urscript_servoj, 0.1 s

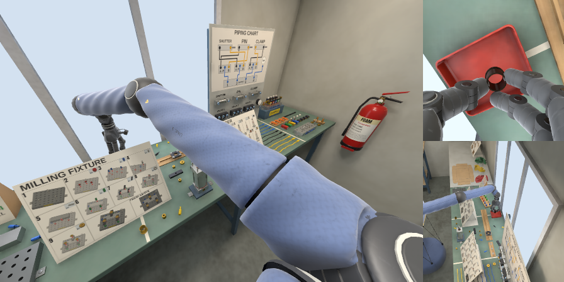R joints 103 -14 -135 37 -67 45 -11, 1004 127 74, 0 0 -100, -92 39 0, 8, tips 0 -17 176, 15 22 179, -15 7 174. Torso joints 639. Base. Camera 137 -43 633, 73 -39 -57, -47 -88 0
servoj([1.7946, -0.2401, -2.3634, 0.6508, -1.1726, 0.7887, -0.1988])
rq_move(241)
set_thumb([0.000, -0.017, 0.176])
set_index([0.015, 0.022, 0.179])
set_middle([-0.015, 0.007, 0.174])
set_torso([0.639])
set_base([0.000, 0.000, 0.0000])

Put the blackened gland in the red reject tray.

servoj([1.7802, -0.2438, -2.3703, 0.6385, -1.1656, 0.7873, -0.1994])
rq_move(255)
set_thumb([0.000, -0.007, 0.172])
set_index([0.015, 0.003, 0.172])
